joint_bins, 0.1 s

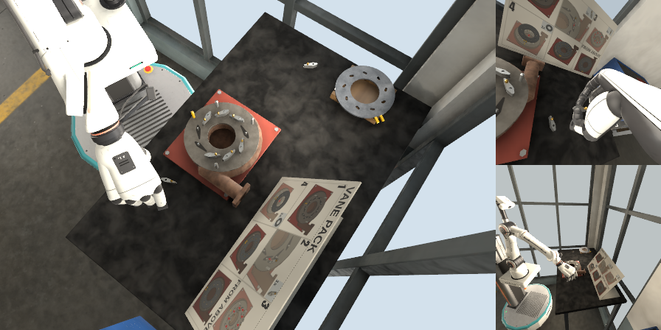R joints 3 5 118 -14 19 5, 648 -19 77, 8 -3 -100, 99 -9 8, 0, tips 25 51 154, 26 79 157, 9 64 89, -15 61 79, -31 59 72. Torso joints 437. Base. Camera 940 62 881, -27 17 -95, 54 84 0

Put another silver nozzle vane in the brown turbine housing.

127 124 132 151 128 98 0 128 128 128 128 128 128 128 128 128 128 128 128 128 128 128 128 128 128 128
